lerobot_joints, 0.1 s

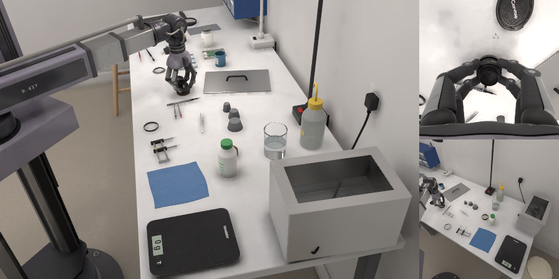R joints -74 97 97 0 -90 -1, 233 650 32, 0 0 -100, 26 97 0, 27, tips 19 -21 146, 18 21 146, -18 23 146, -18 -23 146. Torso joints 728. Camera 1166 -395 854, -49 62 -62, 82 57 -7
{"j1.pos": -74.3, "j2.pos": 97.4, "j3.pos": 97.4, "j4.pos": 0.0, "j5.pos": -89.9, "j6.pos": -0.6, "grip.pos": 21, "thumb_x.pos": 18.7, "thumb_y.pos": -21.4, "thumb_z.pos": 145.5, "index_x.pos": 18.4, "index_y.pos": 21.3, "index_z.pos": 145.8, "middle_x.pos": -18.4, "middle_y.pos": 22.8, "middle_z.pos": 146.0, "ring_x.pos": -18.4, "ring_y.pos": -23.0, "ring_z.pos": 146.1, "t1.pos": 727.7}

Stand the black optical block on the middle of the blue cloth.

{"j1.pos": -74.3, "j2.pos": 97.5, "j3.pos": 97.5, "j4.pos": 0.0, "j5.pos": -89.9, "j6.pos": -0.6, "grip.pos": 9, "thumb_x.pos": 18.4, "thumb_y.pos": -13.9, "thumb_z.pos": 143.4, "index_x.pos": 18.4, "index_y.pos": 11.3, "index_z.pos": 142.8, "middle_x.pos": -18.4, "middle_y.pos": 11.0, "middle_z.pos": 142.0, "ring_x.pos": -18.4, "ring_y.pos": -9.9, "ring_z.pos": 141.9, "t1.pos": 743.4}
